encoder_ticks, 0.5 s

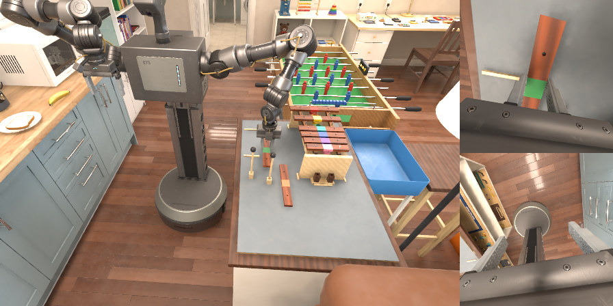R joints 139 25 -94 126 -75 46 -165, 359 -145 381, 0 0 -100, 0 -100 0, 110. L joints -14 115 -30 134 -40 -9 128, 249 513 63, 0 0 -100, -3 100 0, 33. Torso joints 747. Base. Camera 1196 444 866, -74 -9 -67, -12 99 0
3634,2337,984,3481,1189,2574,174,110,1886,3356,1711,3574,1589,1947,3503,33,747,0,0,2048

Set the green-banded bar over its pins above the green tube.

3635,2336,984,3480,1189,2575,175,110,2081,3554,1620,3603,1611,2156,3429,23,746,0,0,2048
